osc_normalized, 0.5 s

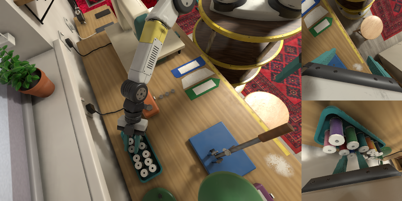R 947 -383 65, 70 6 -71, -9 100 0, 33. L 606 99 272, 0 0 -100, 0 100 0, 110. Camera 948 -224 686, -35 -22 -91, -32 94 -11

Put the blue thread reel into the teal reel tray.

[-0.016, -0.002, 0.155, 0.000, 0.000, 0.000, 0.40, 0.000, 0.000, 0.000, 0.000, 0.000, 0.000, -1.00]
